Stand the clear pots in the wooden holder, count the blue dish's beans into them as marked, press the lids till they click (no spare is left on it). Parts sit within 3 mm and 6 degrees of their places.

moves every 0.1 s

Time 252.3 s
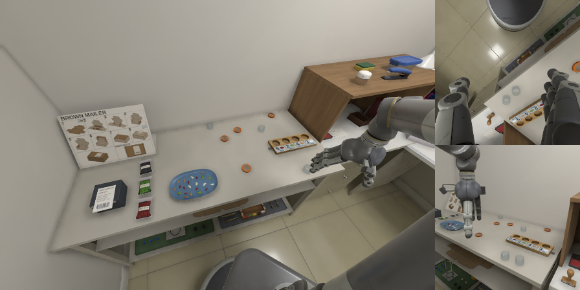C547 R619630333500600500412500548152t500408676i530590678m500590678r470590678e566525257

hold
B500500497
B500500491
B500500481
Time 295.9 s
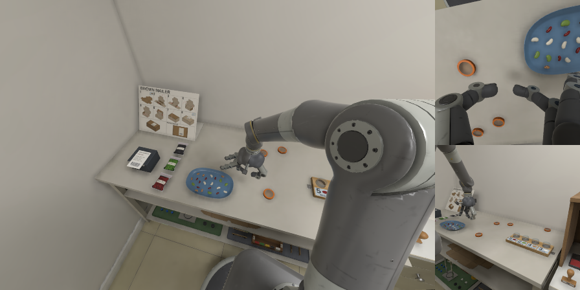C547 R533664355501600501410501544027t500470657i530620661m500520660r470624657e549532280

R446501506500488501500t500506501
R446501506500488501500
R446501507500488501500t500501500m500499500
R446502507500488501500t500501499i500503497m500496498r500499501
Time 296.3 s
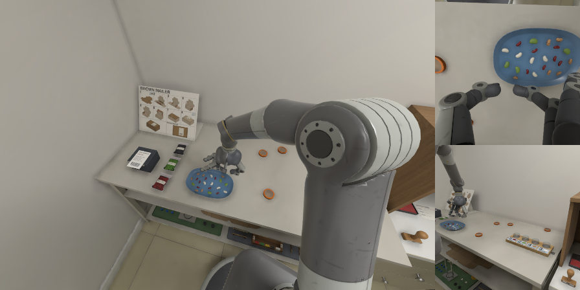C547 R509664358500600501404500527022t500475658i530620661m500520660r470624657e542536286

R447505506500488501500t500503500i500504496m500499500r500500499
R451514506500488500500t500502499i500504496m500498499r500500499e477517520
R457525505500489500500t500502500i500503497m500502501r500502498e476521522
R471537504500492501500r500503497
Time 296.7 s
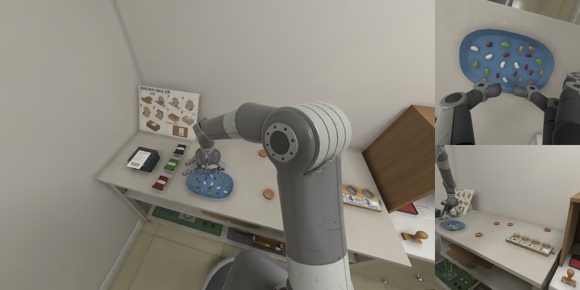C547 R487670361501600500400501509018t500477658i530619662m500518660r470621661e533544295

R486542502500496501500i500503497r500503497
R496535501i500503497r500505496
R500525500i500503497
R501512499r500505496
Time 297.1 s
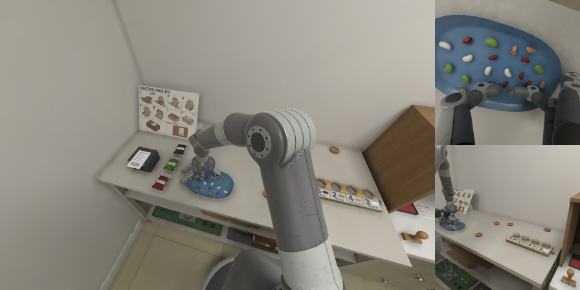C547 R483685361500600499400500505019t500477658i530616664m500520660r470622659e529552302

hold
R501500500i500506495
Ri500507494
Ri500507494
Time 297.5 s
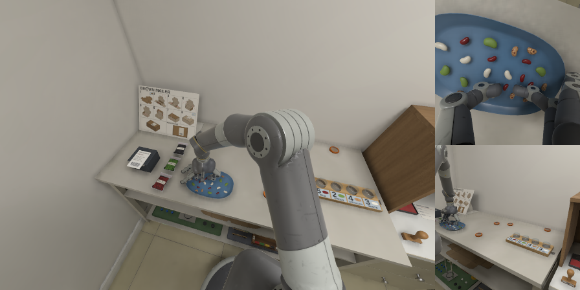C547 R483686361500600500400500505019t500477658i530618662m500520660r470625657e529552303

hold
Ri500505495
Ri500505496
Rt500505500m500495500
R501501500i500503497
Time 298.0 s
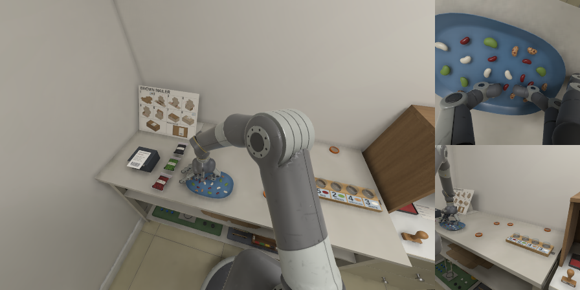C547 R483686361500600500400500505018t500478658i530624658m500519660r470625657e529552302

Rt500505500m500495500
Rt500504500m500495500
Rt500503500m500495500
Rt500503500m500495500
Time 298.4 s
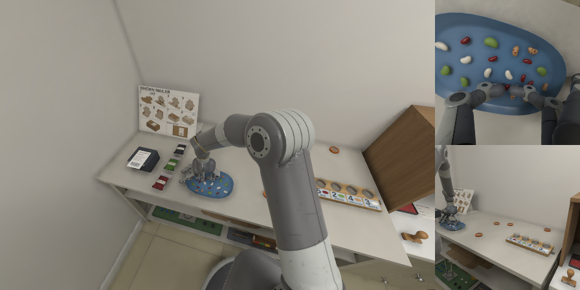C547 R483687361500600500400500505007t500483658i530624657m500513660r470625657e529552303

Rt500504500m500495500
Rt500499500m500499500
R501500500t500501499i500498502m500497498r500498502
R501498500t500502498i500493506m500496497r500493506
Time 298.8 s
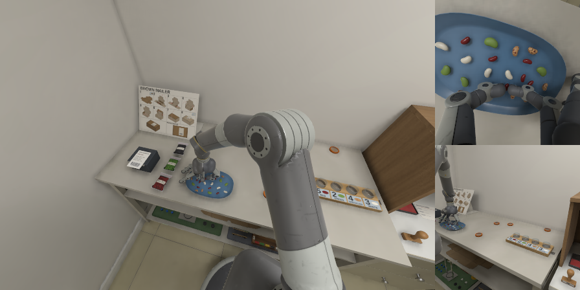C547 R484686361500600500400500505003t500484658i530624657m500510660r470625657e529552303

R500493500i500493506
R500488500t500503499i500492506m500496499r500492506
R500485500i500492506r500492506
R500483500i500492506r500492506
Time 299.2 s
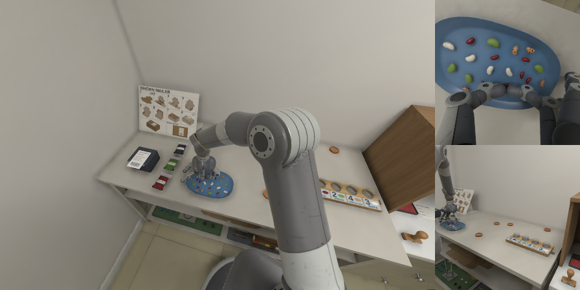C547 R484682361500600500400500505001t500485658i530615665m500509660r470615665e530550301

R500486500t500502499i500492505m500498499r500492505
Rt500501499i500496503r500496503
R500499500i500498501r500498501
Ri500501499
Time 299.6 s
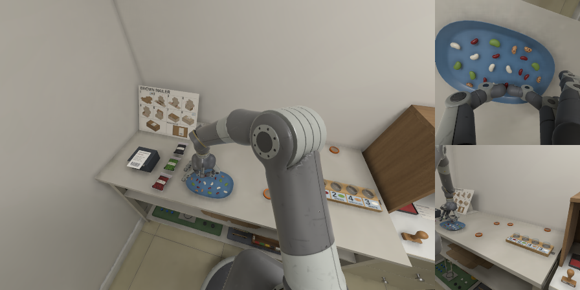C547 R484678361500600500400500505001t500485658i530608669m500509660r470609669e530548299

Rr500501499
R500495500
R501485500
R509476499
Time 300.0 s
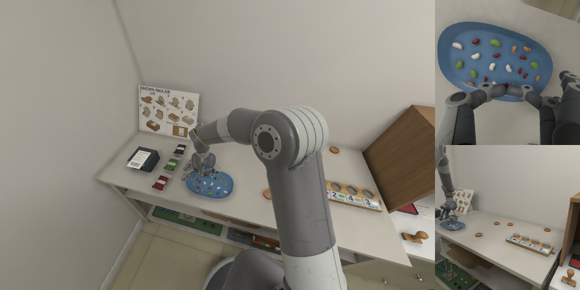C547 R484675361500600500400500505001t500485658i530609669m500509660r470610668e531547298

R523471498500501501500
R538476498500502501500
R549487497500503501500
R553495497499504501500t500502499m500497498
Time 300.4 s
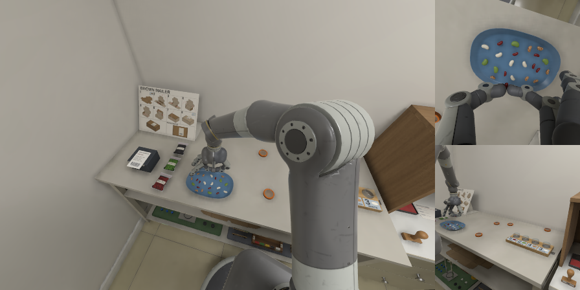C547 R499666360498600501400498508001t500485658i530609669m500509660r470610668e540539290

R554499497499504501500i500501500m500498499
R555500496500503501500m500497498
R555500496500503501500m500498499
R555500497500503501500
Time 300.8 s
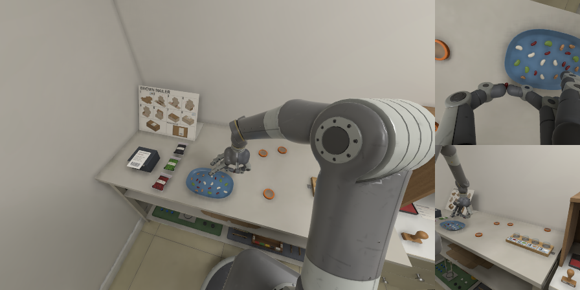C547 R523665359496600501401496513001t500485658i530610668m500509660r470610668e550535285

R555500497500503501500i500501499
R555500497500503501500m500497498
R555500497500503500500i500499500r500498501
R555500497500503500500t500503499i500497502m500496498r500496502
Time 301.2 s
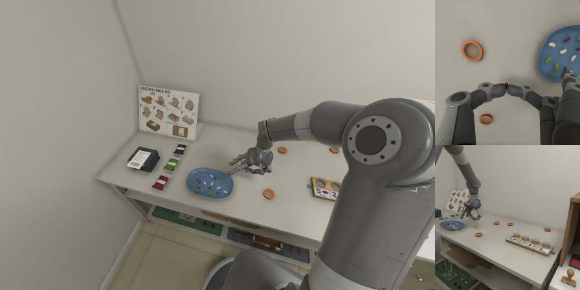C547 R547666357495600501402494517001t500485658i530611668m500509660r470609669e559534281

R554500497500503501500i500494503r500495503
R554500497500503501500i500493504r500495503
R555500497500503501500e516502497
R555500496500504501500i500497502r500497502
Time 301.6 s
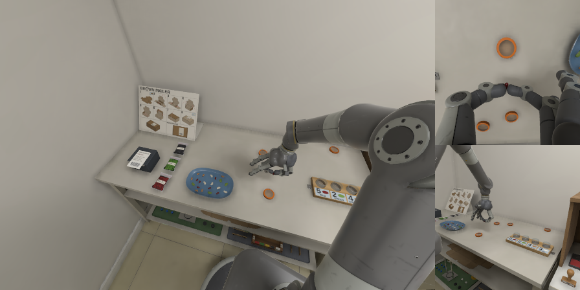C547 R571665356493600502403492522000t500485658i530604672m500509660r470604672e568534279

R554500496500504500500i500497501r500497501
R554500497500503500500i500498501r500498501
R554500497500503501500i500498501r500498501
R555500497501503501500
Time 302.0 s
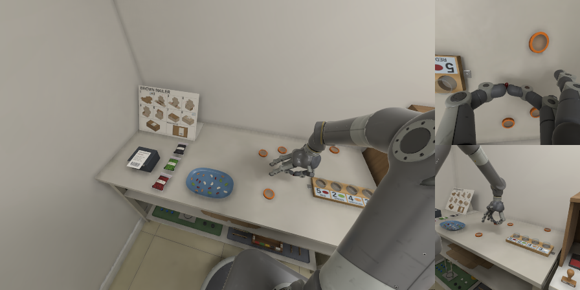C547 R595665354491600502404491527000t500485658i530601673m500509660r470601673e577536278

R555500497501503501500
R554501497500503501500
R554502497500503501500
R551507497501503500500
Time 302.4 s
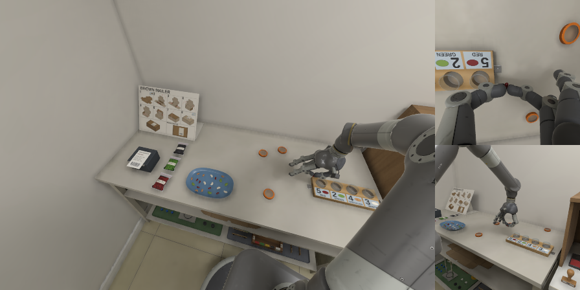C547 R619666353489599503406489531000t500485658i530600674m500509660r470600674e588542279

R545515496501503500500
R532521498
R515522500500501500500
R503516500
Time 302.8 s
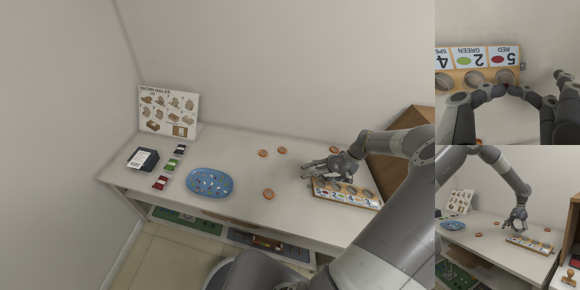C547 R633674352488599504407487534000t500485658i530600674m500509660r470600674e597549282

R499507500
hold
hold
hold
hold
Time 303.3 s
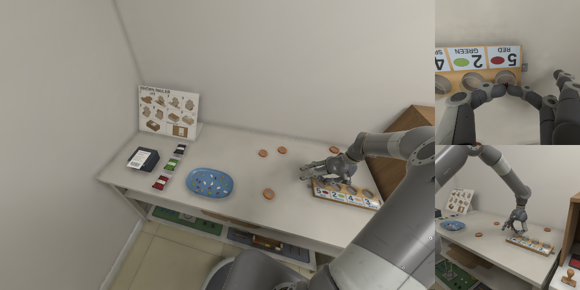C547 R633676352489599504407488534000t500485658i530600674m500509660r470600674e597549282

R500499500t500501499m500498499
R500498500t500501500m500499500
R500497500t500498500m500502500
R500495500t500497500m500503500
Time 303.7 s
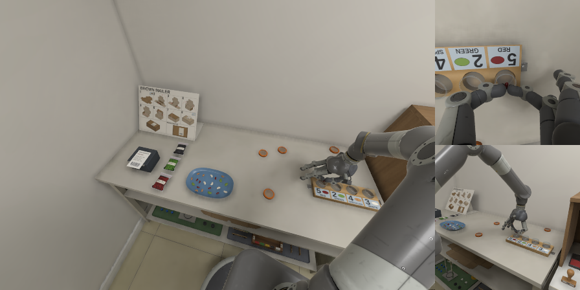C547 R633675352489599504407488534002t500485658i530600674m500510660r470600674e597549282

R498488500t500495500m500505500
R494481500t500493500i500510494m500509500r500510494
R479480502500501500500t500495500i500517490r500516490
R463483504500502501500i500519488r500519488
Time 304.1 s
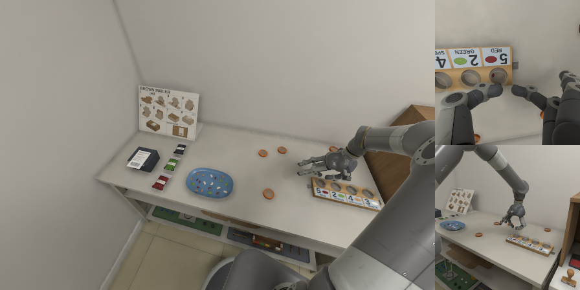C547 R627667353489599504407488535016t500479658i530613667m500518660r470611667e593545280

R453489504500503501500i500514490r500514490
R448495504500504500500i500508493r500509493
R447499505500503500500
R446500505500503501500i500503497r500505496
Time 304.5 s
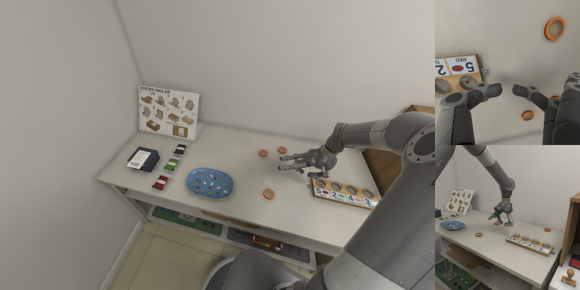C547 R604665355489599505409487539018t500478658i530620661m500519660r470623659e583538278

R446500505500503501500i500505496
R447500504500503501500
R447500504500503501500i500503497
R447500505500503501500
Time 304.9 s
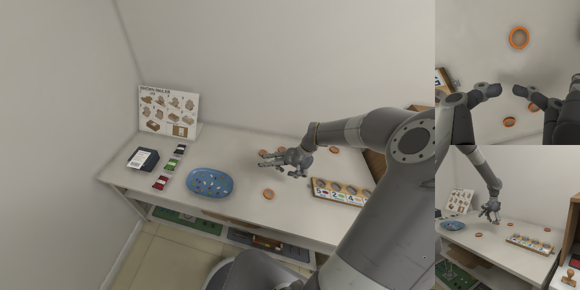C547 R580665357488599506411487544018t500478658i530624657m500519660r470623658e573535278

R446500505500503501500
R446499505500503500500e477496503
R447500504500503500500e477496503
R447500505501503501500e480498503
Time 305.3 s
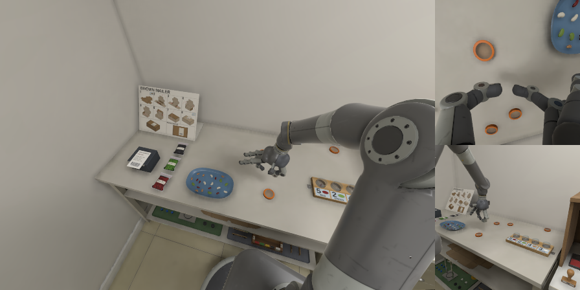C547 R557666359488599507413487548018t500478658i530624657m500519660r470623658e564533279

R447500505501503501500
R447499505500503501500
R446499505500503501500
R446500505500503501500
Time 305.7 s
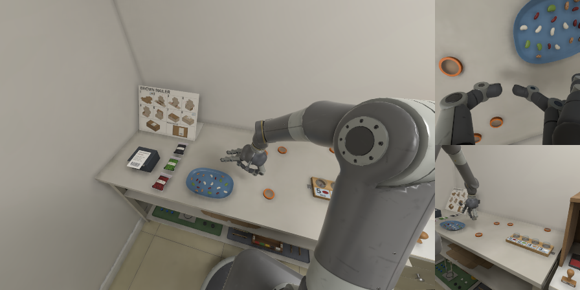C547 R533665362488599507416486553018t500478658i530624657m500519660r470623658e555533281

R447500504501503501500
R447500505501502500500
R447500505500502500500
R446500505500503501500
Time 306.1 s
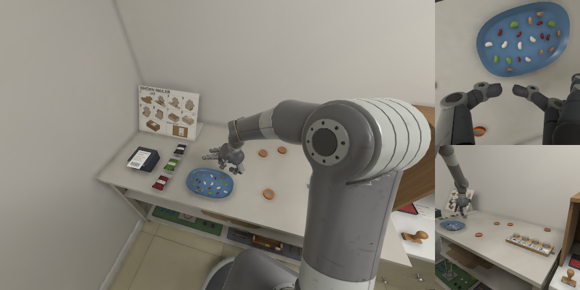C547 R509665364488599508419486556018t500478658i530624657m500519660r470623658e546535285

R447500505501503501500
R448503504501503501500
R450511504501503501500
R455521504501503501500
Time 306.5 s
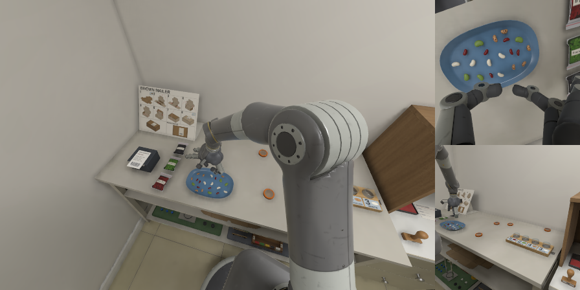C547 R487669366488599509422485560018t500478658i530624657m500519660r470623658e535540290

R469532503
R484539501500501500500
R495535501
R500525500501500501500
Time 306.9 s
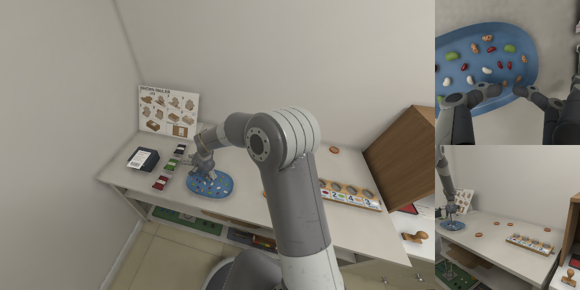C547 R480683366489599509422485561018t500478658i530624657m500519660r470623658e527548298

R501511500
R501503499
hold
R501500500
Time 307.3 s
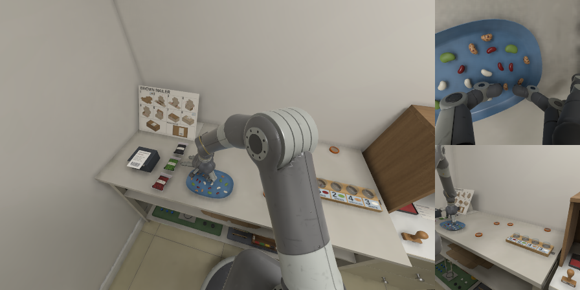C547 R480686366488599510423484561018t500478658i530624657m500519660r470623658e527549299

hold
hold
R500501499t500505500m500495500
R501502499
Rm500495500
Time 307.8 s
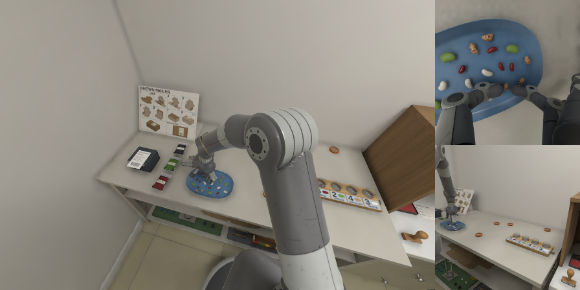C547 R480686366488599510423484561012t500481657i530624657m500516660r470623658e527549300

Rt500503501m500495500
R500501501t500503501m500495500
Rm500495500
Rt500504500m500495500
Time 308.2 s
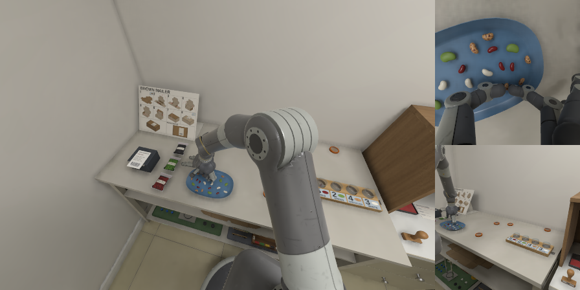C547 R480686366488599510423484561003t500485658i530624657m500511660r470623658e527549300

Rt500499500m500499499
R500499500t500501499i500497503m500496497r500499500
R500495500i500493506m500495496r500495504
R500490500t500503498i500493506m500494497r500493506
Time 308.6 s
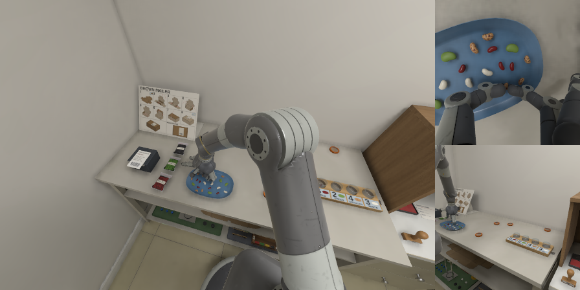C547 R480685366488599510423484561003t500484658i530622659m500510660r470619662e528549299

R500486500i500492506r500495504
R500484500i500492506m500495498r500497502
R500483500i500492506r500497502
R500489499i500492505r500497502
